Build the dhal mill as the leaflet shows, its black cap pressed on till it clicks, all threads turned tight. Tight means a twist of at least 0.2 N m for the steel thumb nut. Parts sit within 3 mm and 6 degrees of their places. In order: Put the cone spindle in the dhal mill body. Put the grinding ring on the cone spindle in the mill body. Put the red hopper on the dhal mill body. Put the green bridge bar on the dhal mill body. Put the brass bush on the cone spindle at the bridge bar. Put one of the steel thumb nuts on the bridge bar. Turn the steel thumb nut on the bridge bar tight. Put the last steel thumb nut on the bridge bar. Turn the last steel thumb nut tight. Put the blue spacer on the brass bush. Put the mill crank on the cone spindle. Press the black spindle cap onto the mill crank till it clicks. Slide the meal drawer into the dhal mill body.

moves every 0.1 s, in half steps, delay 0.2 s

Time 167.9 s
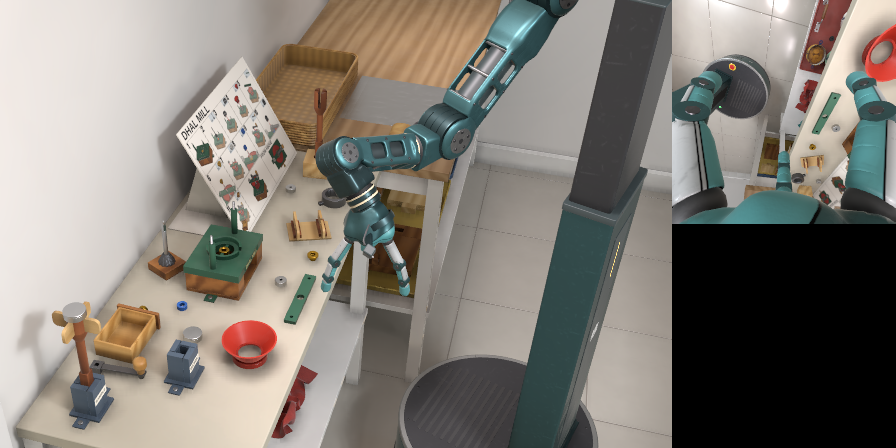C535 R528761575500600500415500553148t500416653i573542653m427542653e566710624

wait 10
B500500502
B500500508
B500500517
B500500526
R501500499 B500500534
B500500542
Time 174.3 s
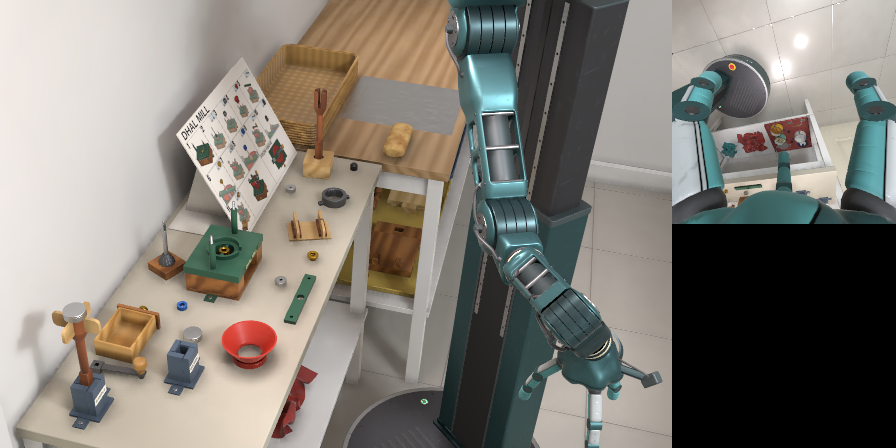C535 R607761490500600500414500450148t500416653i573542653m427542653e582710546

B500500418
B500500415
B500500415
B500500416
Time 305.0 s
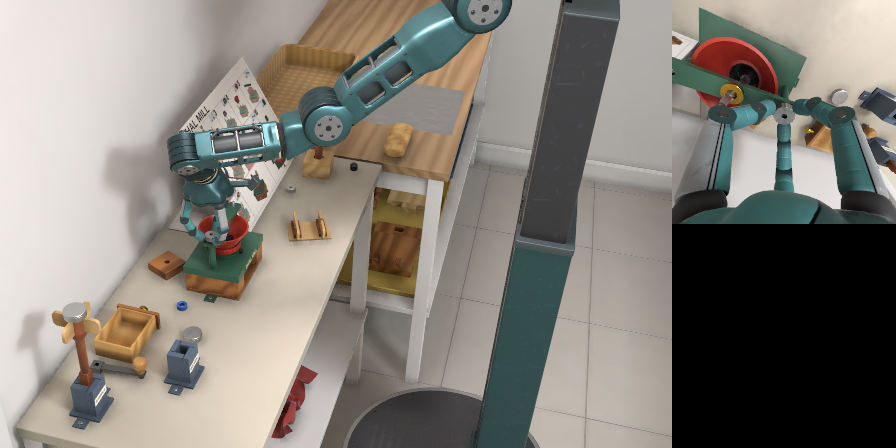C535 R450768613500600500461500408025t500479651i518511652m482510652e507695608

hold
hold
R500498500
Rt500499500
hold
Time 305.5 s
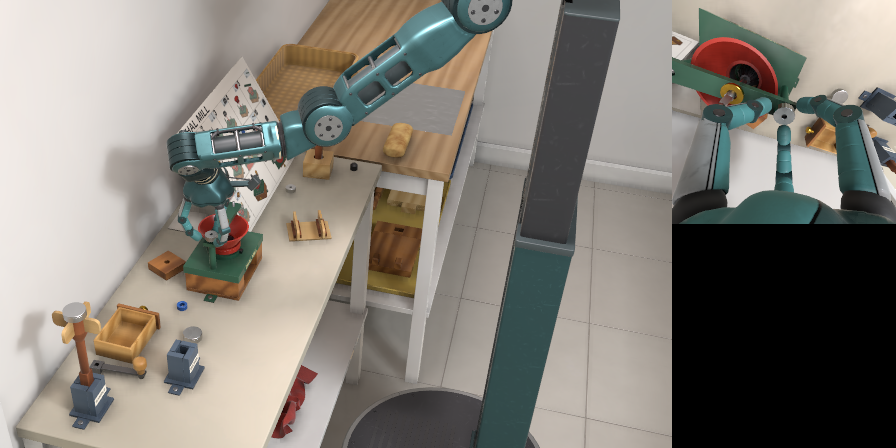C535 R450768613500600500461500408036t500474652i523513652m477513652e506695608

hold
hold
R500484500
R500466503
R494454514497494500500
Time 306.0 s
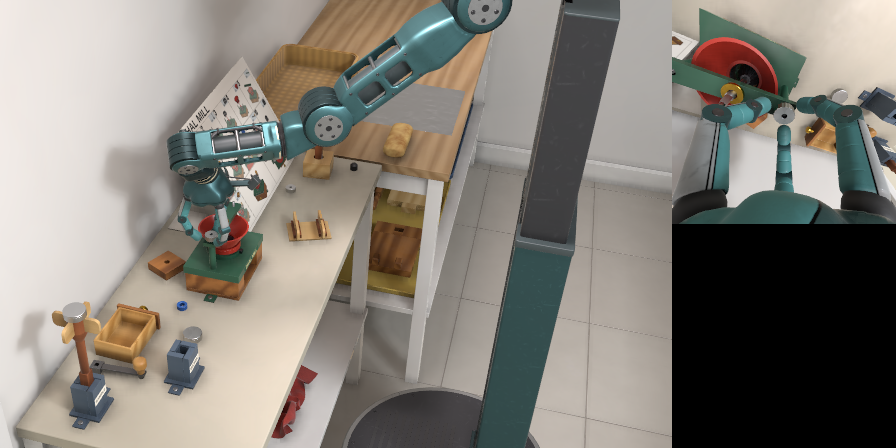C535 R450768613500600500461500408036t500473652i523513652m477513652e507695608

R491450531494486500500
R494450561493478501500
R504458586493474504500
R522480603497474506500
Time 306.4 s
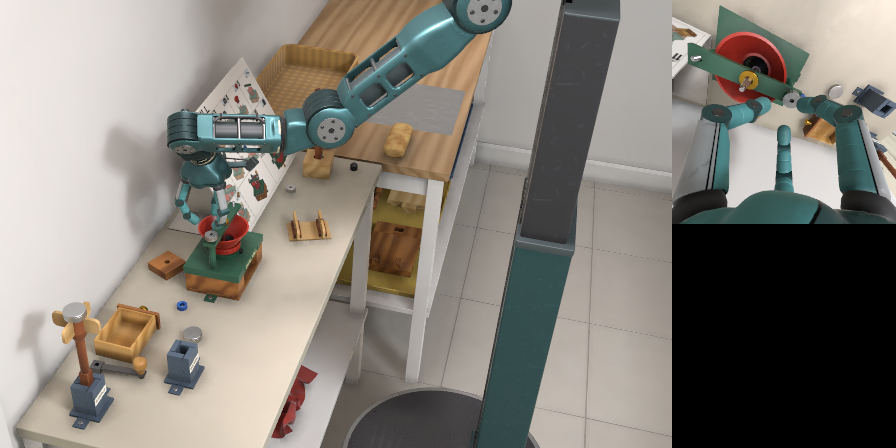C535 R449758617500600498467498406036t500473652i523513652m477513652e508698610

R536500603500478506500
R549520596504484504500
R554530592507488504500
R557540587510490502500
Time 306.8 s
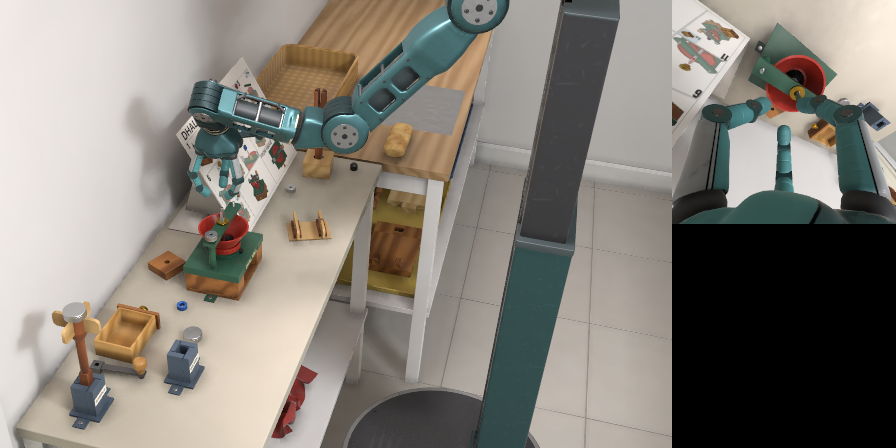C535 R453755635497600495482495402036t500473652i523513652m477513652e517706620

R557544587511490500500
R554546587511490500500
R551548586513488499500
R548550586511488498500
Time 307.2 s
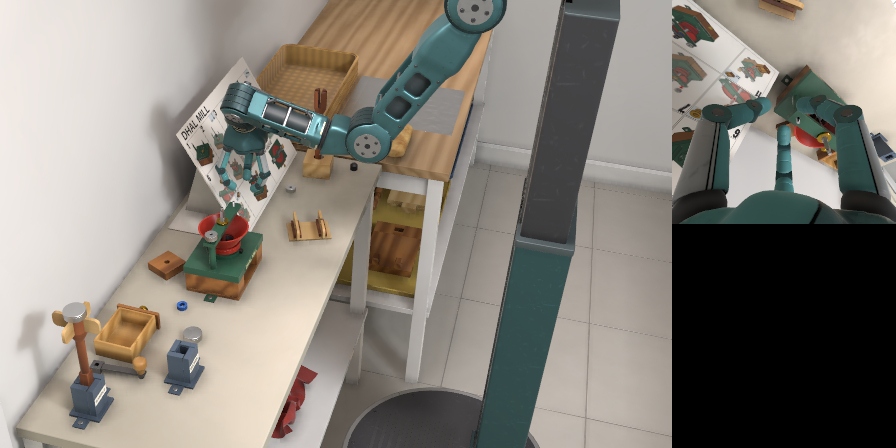C535 R466763656496600501491501400036t500473652i523513652m477513652e529715626

R544552588511486498500
R540554589510484496500
R537556589507482496500
R534556589506480497500
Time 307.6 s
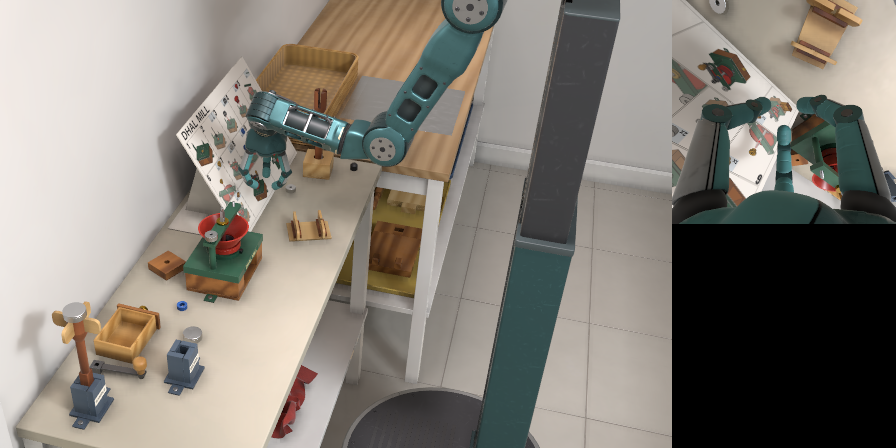C535 R475772672497600508499508400036t500473652i523513652m477513652e539719630

R533556590504480499500
R530556593503480503500
R527554593500482506500
R524548587497486511500
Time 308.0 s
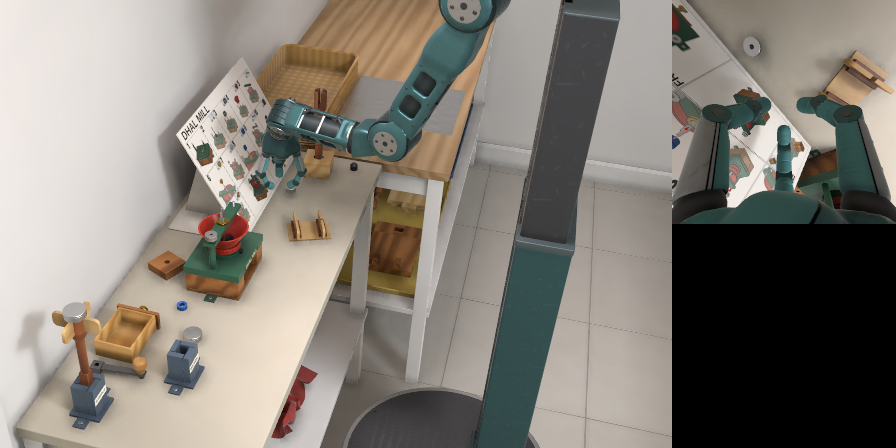C535 R482784691499599511513511401036t500473652i523513652m477513652e543719635

R517540577497490514500
R512532557498494513500
R506526533498498510500
R504514513500500506500
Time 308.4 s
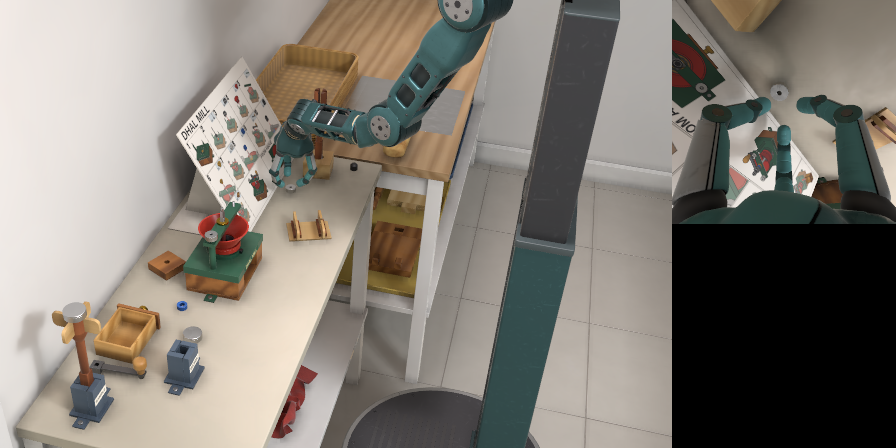C535 R488795710490599508523510403036t500473652i523513652m477513652e543717645

hold
hold
R499500499
hold
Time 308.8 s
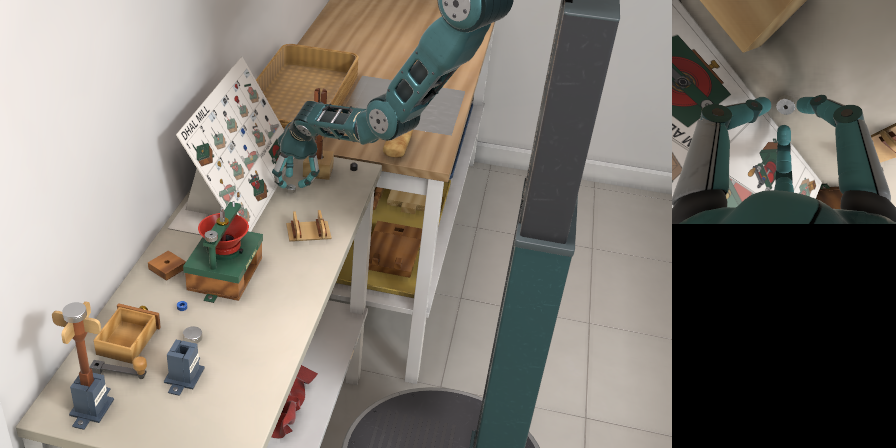C535 R488798713487599508523511403036t500473652i523513652m477513652e542715648

hold
hold
R500500500
R500504500
R499508501
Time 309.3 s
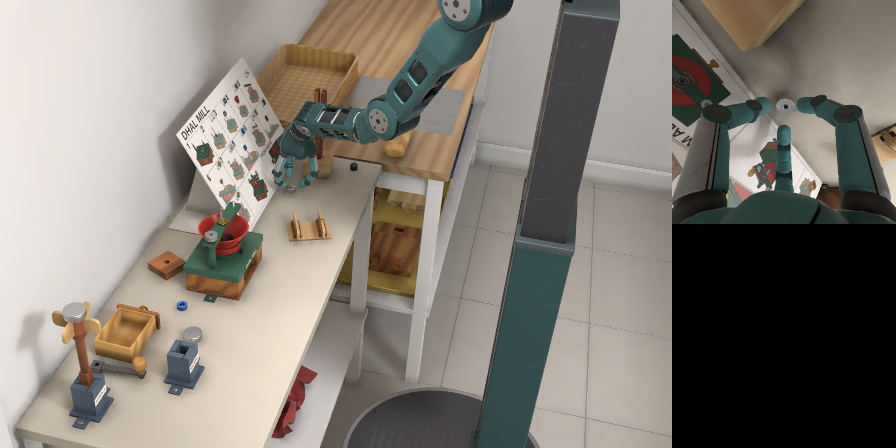C535 R488798713487599508523511403036t500473652i523513652m477513652e542715648

R499512501
R499512501
R500512500
R500510500
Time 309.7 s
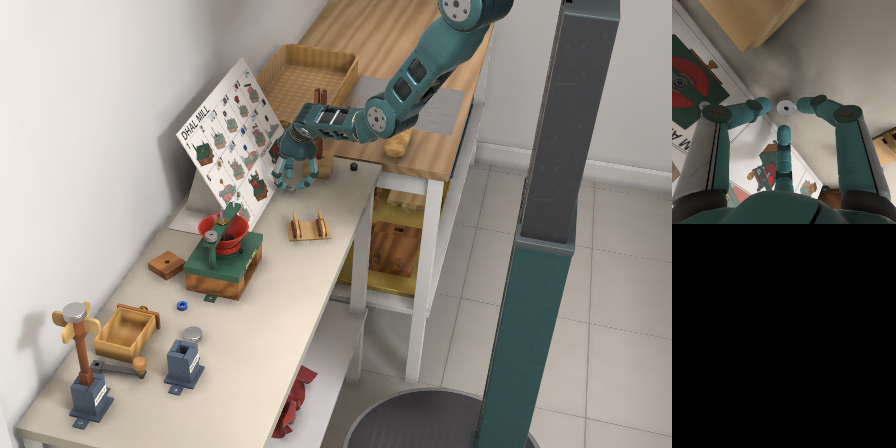C535 R488799713487599508523511403036t500473652i523513652m477513652e541714649

R500510500
R499510499
hold
hold
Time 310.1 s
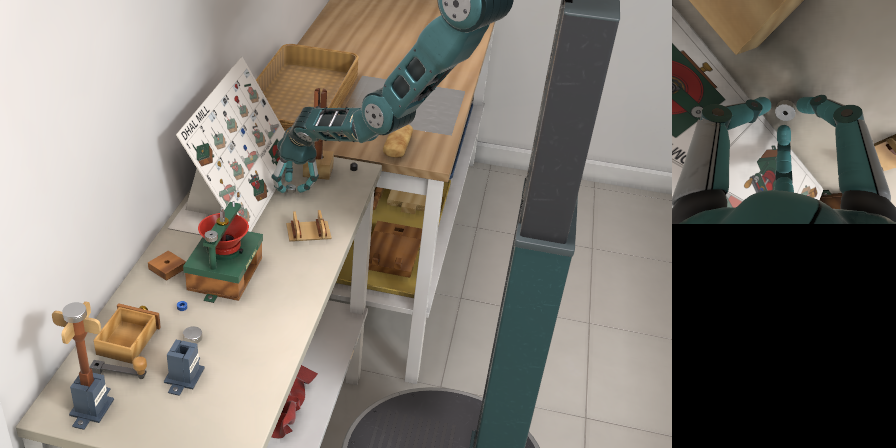C535 R488802713487599508523511403036t500473652i523513652m477513652e540713651

R500500500
hold
Rt500502500i499499500m502499500
Rt500504500i497498500m504498500
Rt500504500
Rt500504500i497498500m504498500
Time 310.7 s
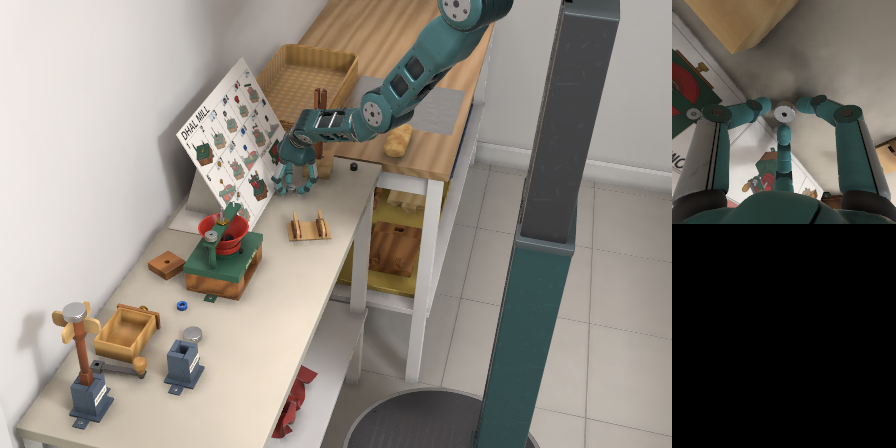C535 R488803713487599508523511403036t500474652i523513652m477513652e539713651

Rt500504500i497498500m504498500
Rt500504500i497498500m504498500
Rt500504500i496498500m504498500
Rt500501500i500500501m501500500
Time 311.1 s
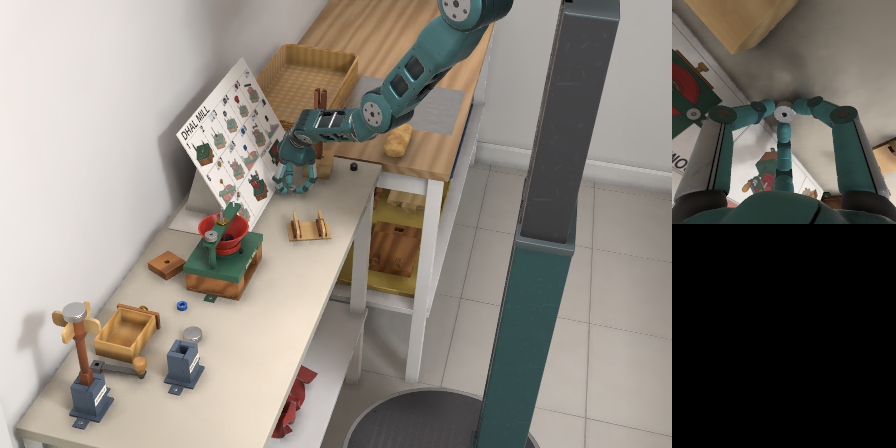C535 R488803713487599508523511403026t500479652i519511652m482511652e539713651

Rt500505498i493496497m507496497
Rt500511495i486492492m514492492
Rt500515493i481489489m519489489
Rt500514493m517490490
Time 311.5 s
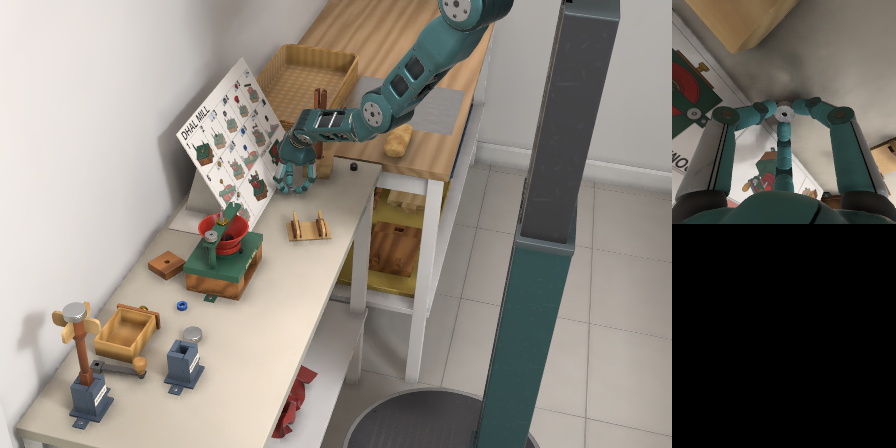C535 R488803713487599508523511403022t500481652i518510652m484509652e539713651

Ri483490490
hold
R501502499500500500500
hold
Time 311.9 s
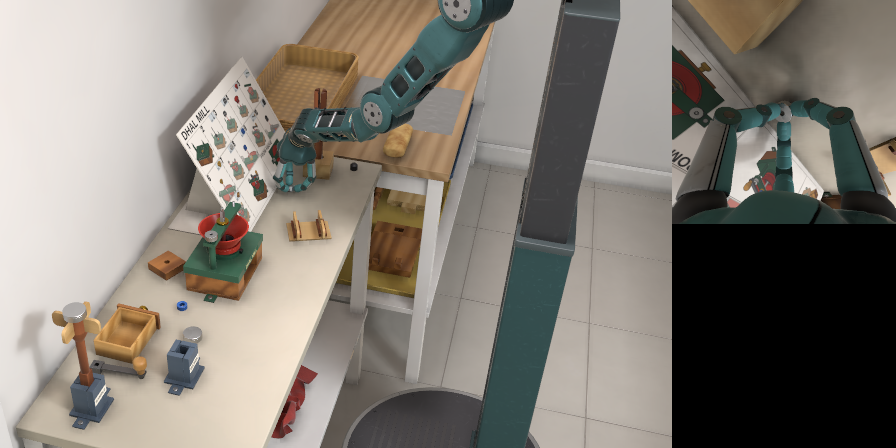C535 R488802713487599508523511403015t500486650i515509651m486508651e539713651

hold
R501488499
R500468494
R489446477500494500500
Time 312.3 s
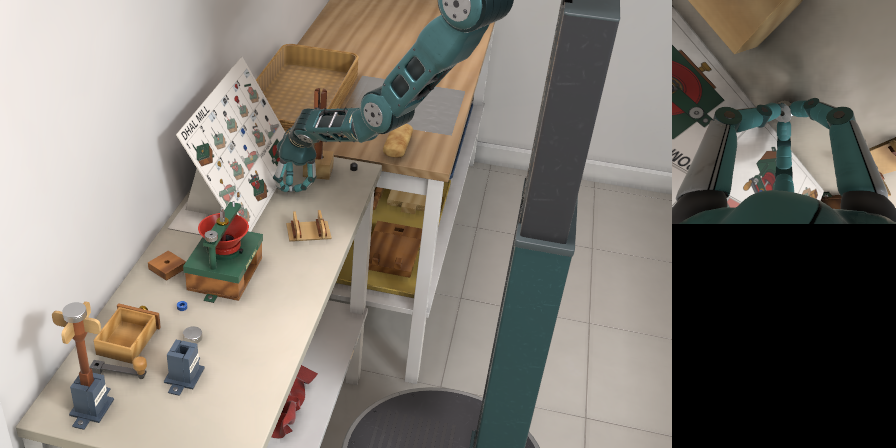C535 R488802713487599508523511403015t500486650i515509651m486508651e539713651

R479432451500488500500
R471432428500484500500
R464438415500482500500
R462444410499480499500
